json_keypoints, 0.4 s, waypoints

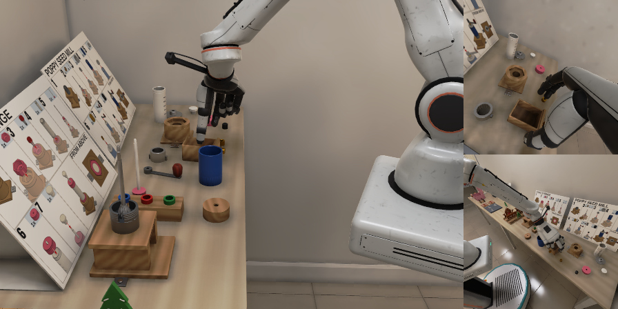R 633 -138 93, 16 5 -99, 24 -97 -1, 98, tips 21 7 177, 33 125 178, 9 126 178, -14 57 93, -30 55 84. Base. Camera 105 914 606, 35 -82 -45, -91 -40 2
{"arm": {"points": [613.2, -143.2, 211.4, 618.6, -80.4, 93.5, 646.6, -194.7, 92.7], "thumb": [21.1, 6.9, 176.7], "index": [33.3, 125.5, 178.2], "middle": [8.8, 126.2, 177.8], "ring": [-13.8, 57.0, 93.4], "little": [-30.4, 55.4, 84.1]}, "base": [0.0, 0.0, 0.000]}

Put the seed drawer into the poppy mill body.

{"arm": {"points": [612.7, -143.5, 208.5, 618.9, -81.7, 90.2, 646.6, -196.1, 90.4], "thumb": [21.3, 6.8, 176.2], "index": [33.3, 125.6, 178.2], "middle": [8.8, 126.4, 177.9], "little": [-30.1, 55.4, 84.3]}}
